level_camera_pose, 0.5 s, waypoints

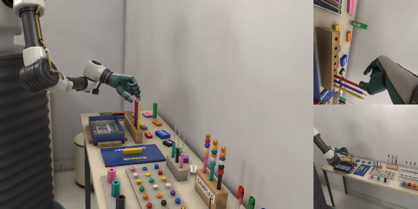R -75 345 1180, 53 43 -73, 81 2 59, 10, tips 15 29 125, 15 65 125, 7 44 74, -10 40 66, -21 39 60. Base. Camera 494, 2 29 96, 100 -5 0
R481586545553543427581502559010t500500500i500500500m500500500r500500500l500500500 B500500500

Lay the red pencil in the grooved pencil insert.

R483588535550535421585500553010i500500499m500499500
